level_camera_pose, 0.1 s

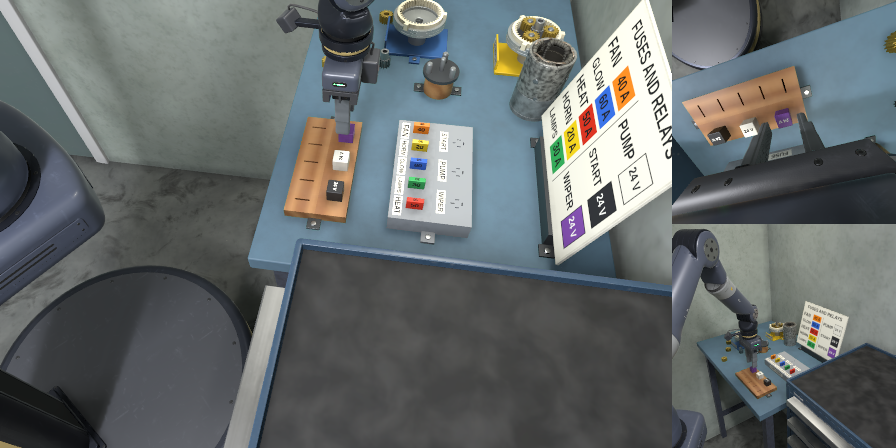R 7 541 551, -1 100 0, 16 0 99, 39. Base. Camera 605, -1 84 55, 100 1 0
R502635388499600500516500599039 B500500500

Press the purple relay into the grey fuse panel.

R502638387500600500516500599039
